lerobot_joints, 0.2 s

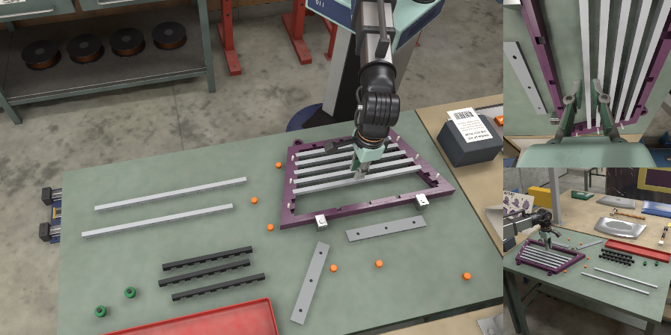R joints -38 88 86 84 0 -88 71, 544 390 70, 0 0 -100, -54 -84 0, 17. Torso joints 680. Base. Camera 1166 628 965, -40 -40 -82, -70 71 -1
{"j1.pos": -38.3, "j2.pos": 88.0, "j3.pos": 86.3, "j4.pos": 83.6, "j5.pos": 0.0, "j6.pos": -87.8, "j7.pos": 71.0, "grip.pos": 17, "t1.pos": 680.0, "forward.pos": 0.0, "left.pos": 0.0, "turn_left.pos": 0.0}

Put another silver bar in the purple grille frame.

{"j1.pos": -33.4, "j2.pos": 89.6, "j3.pos": 97.5, "j4.pos": 94.7, "j5.pos": 0.0, "j6.pos": -89.6, "j7.pos": 66.1, "grip.pos": 23, "t1.pos": 679.9, "forward.pos": 0.0, "left.pos": 0.1, "turn_left.pos": 0.0}
